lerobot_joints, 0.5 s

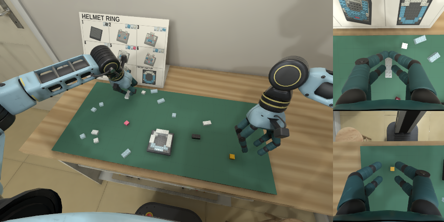R joints 89 56 -91 114 107 -99 -30, 353 -203 931, -37 1 -93, 1 100 1, 27, tips 19 -22 131, 19 21 131, -19 22 131, -19 -22 131. L joints 67 55 -74 99 -118 72 -47, 569 262 871, 38 -1 -92, -3 -100 0, 0, tips 19 7 130, 19 -7 130, -19 -14 131, -19 14 131. Torso joints 663. Base. Head 10 53. Camera 127 13 1354, 58 10 -80, 17 -98 0
{"right_j1.pos": 88.5, "right_j2.pos": 56.1, "right_j3.pos": -91.0, "right_j4.pos": 113.9, "right_j5.pos": 107.1, "right_j6.pos": -99.2, "right_j7.pos": -30.3, "right_grip.pos": 24, "right_thumb_x.pos": 18.6, "right_thumb_y.pos": -21.6, "right_thumb_z.pos": 131.1, "right_index_x.pos": 18.6, "right_index_y.pos": 21.5, "right_index_z.pos": 131.2, "right_middle_x.pos": -18.6, "right_middle_y.pos": 21.9, "right_middle_z.pos": 131.2, "right_ring_x.pos": -18.6, "right_ring_y.pos": -21.8, "right_ring_z.pos": 130.8, "left_j1.pos": 66.8, "left_j2.pos": 55.4, "left_j3.pos": -73.8, "left_j4.pos": 98.8, "left_j5.pos": -118.3, "left_j6.pos": 71.7, "left_j7.pos": -47.5, "left_grip.pos": 0, "left_thumb_x.pos": 18.6, "left_thumb_y.pos": 6.9, "left_thumb_z.pos": 130.2, "left_index_x.pos": 18.6, "left_index_y.pos": -6.6, "left_index_z.pos": 130.2, "left_middle_x.pos": -18.6, "left_middle_y.pos": -13.6, "left_middle_z.pos": 131.0, "left_ring_x.pos": -18.6, "left_ring_y.pos": 14.5, "left_ring_z.pos": 131.1, "t1.pos": 663.4, "forward.pos": 0.0, "left.pos": 0.0, "turn_left.pos": 0.0, "pan.pos": 10.0, "tilt.pos": 53.4}

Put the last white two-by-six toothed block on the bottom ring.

{"right_j1.pos": 88.5, "right_j2.pos": 56.0, "right_j3.pos": -91.0, "right_j4.pos": 113.8, "right_j5.pos": 107.1, "right_j6.pos": -99.2, "right_j7.pos": -30.3, "right_grip.pos": 24, "right_thumb_x.pos": 18.6, "right_thumb_y.pos": -22.0, "right_thumb_z.pos": 131.3, "right_index_x.pos": 18.6, "right_index_y.pos": 21.6, "right_index_z.pos": 131.2, "right_middle_x.pos": -18.6, "right_middle_y.pos": 22.6, "right_middle_z.pos": 131.2, "right_ring_x.pos": -18.6, "right_ring_y.pos": -21.9, "right_ring_z.pos": 130.7, "left_j1.pos": 65.7, "left_j2.pos": 55.3, "left_j3.pos": -74.8, "left_j4.pos": 126.8, "left_j5.pos": -124.3, "left_j6.pos": 85.5, "left_j7.pos": -21.9, "left_grip.pos": 0, "left_thumb_x.pos": 18.6, "left_thumb_y.pos": 5.1, "left_thumb_z.pos": 130.2, "left_index_x.pos": 18.6, "left_index_y.pos": -4.1, "left_index_z.pos": 129.1, "left_middle_x.pos": -18.6, "left_middle_y.pos": -7.9, "left_middle_z.pos": 129.1, "left_ring_x.pos": -18.6, "left_ring_y.pos": 9.8, "left_ring_z.pos": 129.6, "t1.pos": 663.4, "forward.pos": -0.1, "left.pos": -0.1, "turn_left.pos": 0.0, "pan.pos": 10.1, "tilt.pos": 53.4}
